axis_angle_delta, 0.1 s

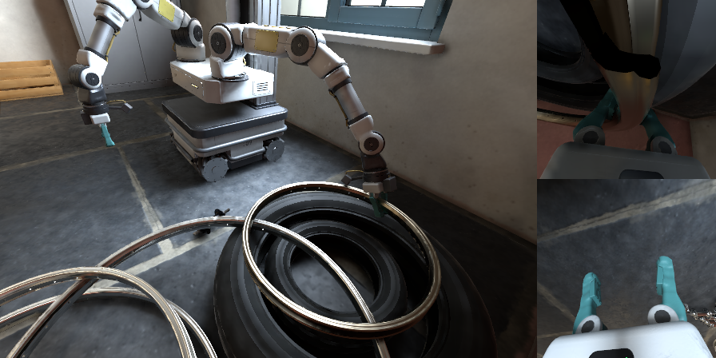R 471 57 225, 0 0 -100, 0 100 0, 72. L -77 762 148, 5 48 -88, -100 -3 -8, 7. Camera 499 978 598, -51 -65 -56, -80 60 4

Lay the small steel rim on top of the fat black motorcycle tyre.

right position: 0.0 0.0 0.0; rotation: 0.87 -0.50 -0.02 0.1
left position: -2.3 -0.1 -0.7; rotation: 0.22 -0.66 0.71 2.1; gripper: 0.0
